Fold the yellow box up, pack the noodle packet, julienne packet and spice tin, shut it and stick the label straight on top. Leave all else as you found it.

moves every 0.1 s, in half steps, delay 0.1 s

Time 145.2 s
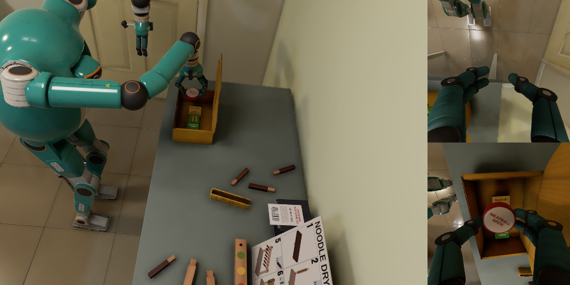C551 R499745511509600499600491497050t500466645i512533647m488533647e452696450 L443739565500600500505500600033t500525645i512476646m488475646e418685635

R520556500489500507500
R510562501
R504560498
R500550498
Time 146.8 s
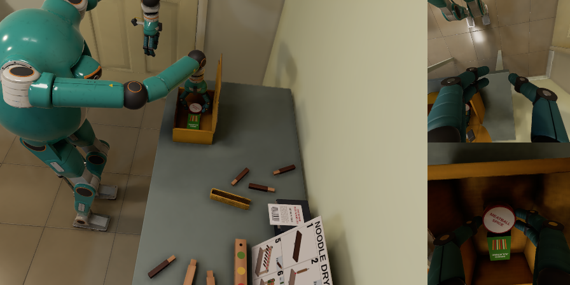C551 R503766510504600492600496496055t500463645i512536647m488535647e450706460 L455735561501600497528502596033t500525645i512476646m488475646e423686632

R500480500t500498500 L593472471496552496500
R500456500 L595472471496552496500
R502430500e506456497 L593472471495554494500
R499414494500496500500t500504500i500496500m500496500 L593472471495554494500
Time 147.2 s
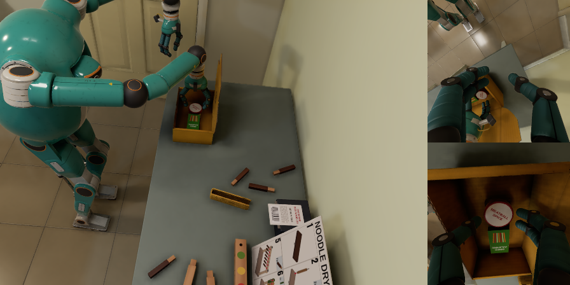C551 R503760510504600492600496497059t500461645i512538647m488538647e450703460 L476729555501600493563505578033t500525645i512476646m488475646e435689622

R495424474500472500500t500512500i500488500m500488500 L595470471495554494500
R491444453500444500500t500512500i500488500m500488500 L595472469493554495500
R489456437500426500500t500502500i500499500m500499500 L595472469493552495500
R486460433502420502500t500505499i500496499m500496499 L593472471495552494500
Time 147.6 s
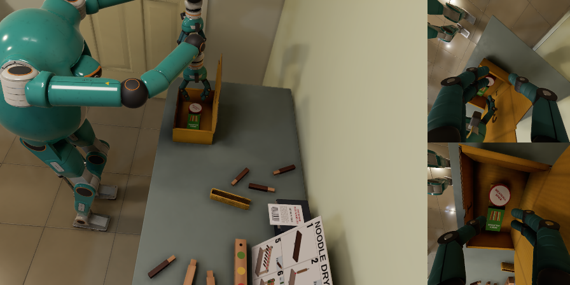C551 R502744503507600494597494526040t500471645i512528647m488528647e452695451 L497722548500599487589506546033t500525645i512476646m488475646e446689608

R487464437502424502500t500501500i500499500m500499500 L588474474495550494500
R487468441500428500500t500505499i500495499m500495499e490482427 L584474475495546494500
R487468441500428500500t500506499i500494499m500494499 L574478478497540494500
R489466439500426502500t500500501i500499500m500499500 L559482483497534494500
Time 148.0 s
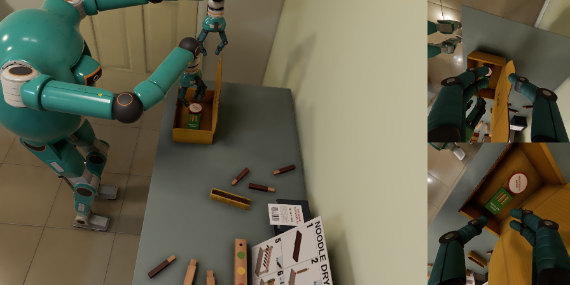C551 R499737491509600499572494569037t500473645i512527646m488527646e451692432 L514717543498599484599505514033t500525645i512476646m488475646e454684589

R491466437500424502500t500503500i500498500m500498500 L541486487498524496500
R491466437502420502500t500499501i500500501m500501501 L520494496
R497466440502418500500
R508466447502416498500 L502500502500500498500
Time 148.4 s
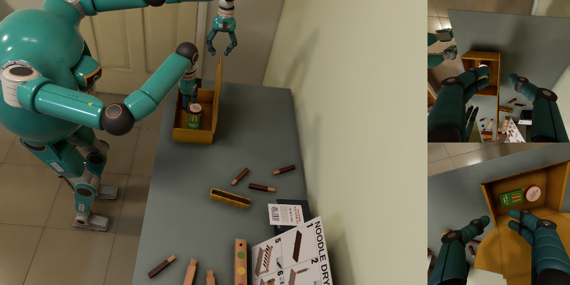C551 R497729477508600506521493597031t500476645i512524646m488524646e446689418 L522714540497598483600503496033t500525645i512476646m488475646e456679573

R521470453500416498500t500499500
R534474460500416496500
R545476469501416494500
R552476476503416494500e509480523
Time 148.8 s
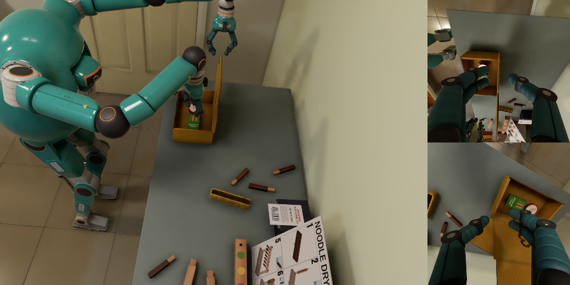C551 R502722466505599511452492587033t500475645i512524647m488525647e444687414 L523714540498598483600502496033t500525645i512476646m488475646e456679573

R556478478503416494500e512476537
R556478478503416492500e514476549
R550480478501426492500
R536486484499444494500
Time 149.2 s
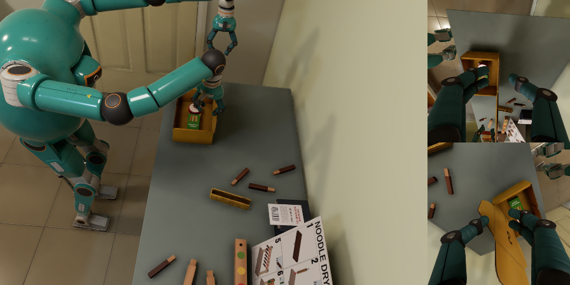C551 R514717461501599516410494542033t500474645i512524647m488525647e447682422 L523714540498598482600502496033t500525645i512476646m488475646e456679573

R529492489500458496500
R527488489502464496500
R525488489502466496500
R515494494500476496500
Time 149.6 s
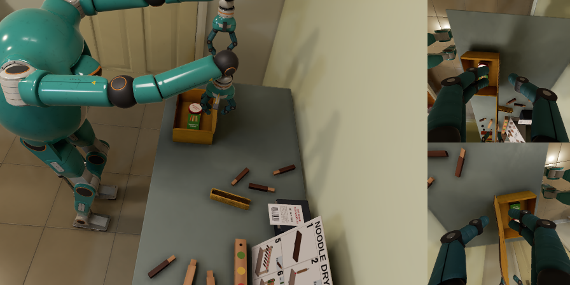C551 R520714458499598518401497511033t500474645i512524647m488525647e449678434 L523714540498598483600502496033t500525645i512476646m488475646e456679573

hold
R502500498
L500500500
hold
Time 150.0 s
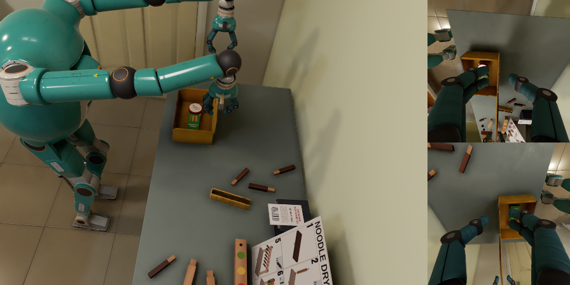C551 R521714457499599517400498504033t500474645i512524647m488525647e450675441 L523714540498598483600502496033t500525645i512476646m488475646e456679573

hold
R505530506500498500500 L502530500
R507556509t500504500i500496500m500496500 L504558498500498500500t500497500i500504500m500503500
R507562511t500505500i500495500m500495500 L504564496t500496500m500504500
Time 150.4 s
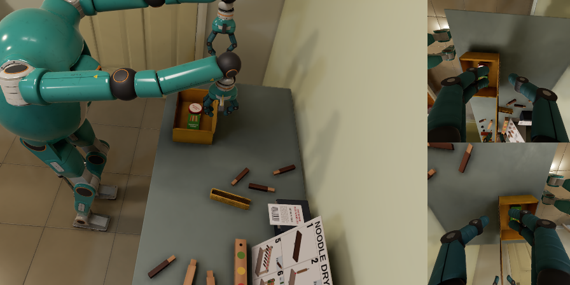C551 R521718458499599517400498503032t500475645i512524647m488525647e450677441 L523719540498598483600502497033t500525645i512476646m488475646e456680574

R503548510t500505500i500495500m500495500 L501548492i500504500m500504500
R499536508t500505500i500495500m500495500 L499534492t500496500i500504500m500504500
R499526506t500505500i500495500m500495500 L499524492t500496500i500504500m500504500
R500512504t500505500i500495500m500495500 L500512496t500496500i500504500m500504500
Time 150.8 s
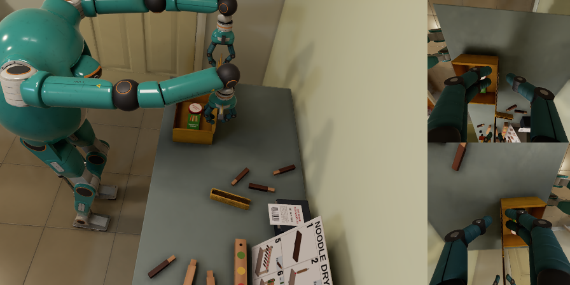C551 R522728460499599517400498503020t500481645i512518647m488519647e451684437 L523728538498598483600502497023t500521645i512481646m488480646e457687576

R500506500t500505500i500495500m500495500 Lt500496500i500504500m500504500
Rt500505500i500495500m500495500 Lt500496500i500504500m500504500
R500500500t500505500i500495500m500495500 Lt500496500i500504500m500504500
Rt500505500i500494500m500495500 Lt500496500i500504500m500504500
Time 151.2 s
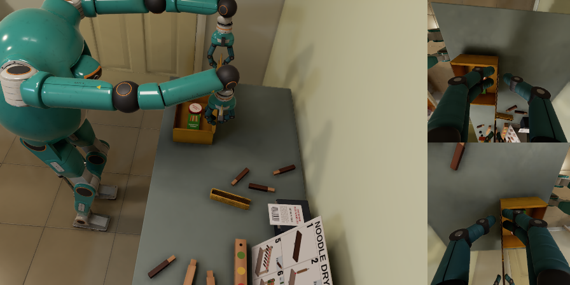C551 R522729460499599517400498503010t500486645i512513647m488514647e451685437 L523730538498598482600502497014t500516645i512485646m488484646e457688576

Rt500505500i500494500m500494500 Lt500496500i500504500m500504500
Rt500505500i500494500m500494500 Lt500496500i500505500m500504500
Rt500501499i500498499m500499499 Lt500496500i500505500m500504500
Rt500508496i500493497m500494497 Lt500496500i500505500m500504500
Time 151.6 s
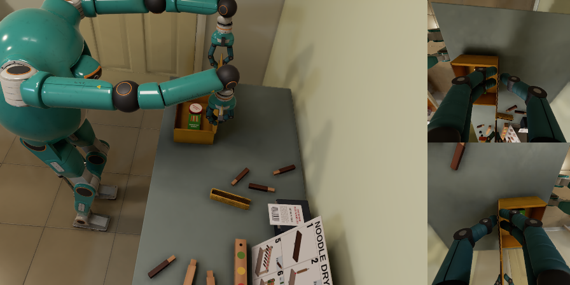C551 R522729460499599517400498503000t500491646i512508648m488508647e451685437 L523730538498598482600502497005t500511645i512489647m488489646e457688576

Rt500516491i500488493m500489494 Lt500496500i500505500m500504500
Rt500521488i500484491m500485492 Lt500501500i500500499m500504500
Rt500519489i500484492 Lt500497498i500504498m500502499
Lt500488494i500510495m500508496
Rt500519490 Lt500481490i500515493m500513493
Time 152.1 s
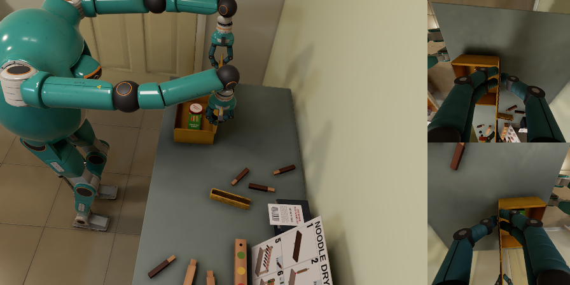C551 R522729460499599517400498503000t500493644i512507646m488507646e451685437 L523729538498598482600502497001t500510645i512492647m488492647e457688576

R500498500 Lt500480489i500516493m500514493
hold
R500498500 Lt500481490
hold
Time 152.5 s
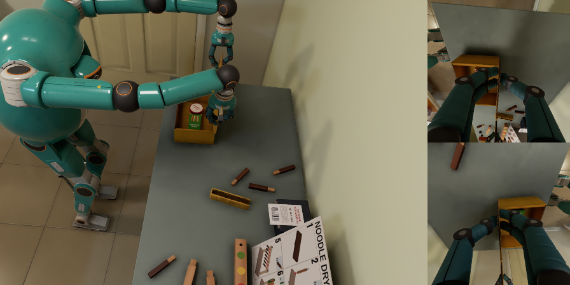C551 R522729460499599517400498503000t500493644i512507646m488507646e451685437 L523730538498598482600502497000t500508644i512493646m488493646e457688576

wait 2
R496500500500510500500 L496500500500490500500e498498516
R490500501500520500500 L492500499500478500500
R488500499500524500500 L490500499500476498500
R490498501500526498500 L490498497500474498500
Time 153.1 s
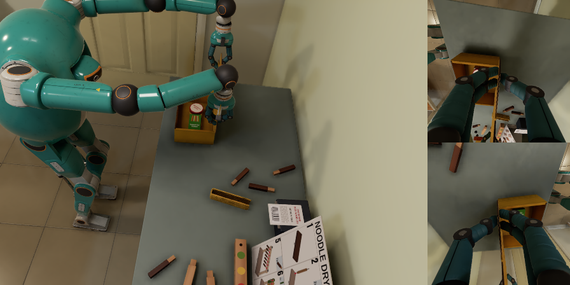C551 R521729460500599517401498511000t500493644i512507646m488507646e450686433 L522730538499598483600502505000t500508644i512494646m488493646e457688579

R486500504500536498500e489504459 L486500498500464500500
R483500506500544500500e487502457 L481502496500456500500
R481500508500548500500 L481498492500452498500
R481502510500550500500 L483502490500450498500i500513493m500516492
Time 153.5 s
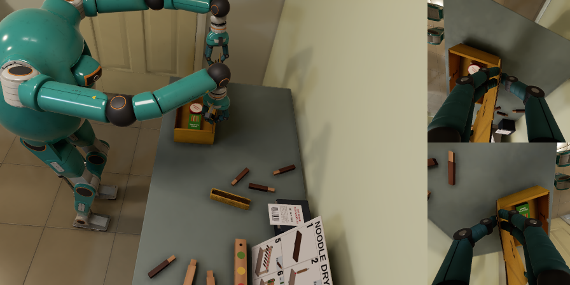C551 R519729461505599516405499532000t500493645i512506646m488508646e448688424 L520730538503599483596501527000t500508645i512495646m488492646e455690586

R483496514502550498500 L485498488500450500500
R484498516502550498500 L484498486500450500500
R484500516500550498500 L484500484500450498500
R484500518500550498500 L482502484500452496500e497496508
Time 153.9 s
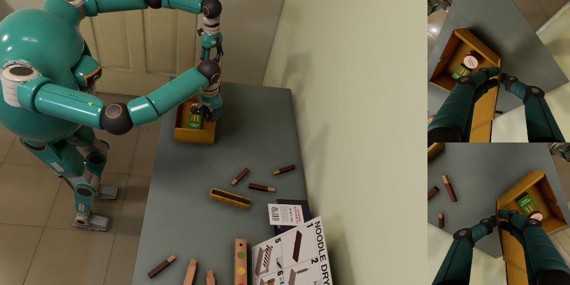C551 R515729462511599513424500565000t500492645i512506646m488508646e446689418 L516729536510599486580500560000t500508645i512495646m488492646e454691590

R484502518501548494500 L482502484499452494500
R482502518503548490500 L482502482497452492500
R480504518503548490500 L480506480497452490500
R482504520503548490500 L480504480497452488500
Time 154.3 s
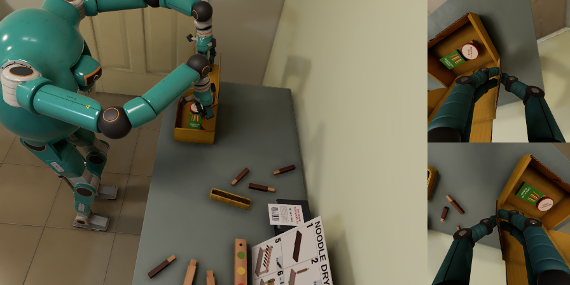C551 R511730466520598507457502590000t500492645i512506646m488508646e445690415 L512730533519598491548498588000t500508645i512495646m488493646e453691593

R484506520505548487500 L482506482494452487500
R484506520505548487500e500500496 L484508482494452487500
R486506520507548487500 L486508481493452489500
R488508517506544485500 L486508481492456487500
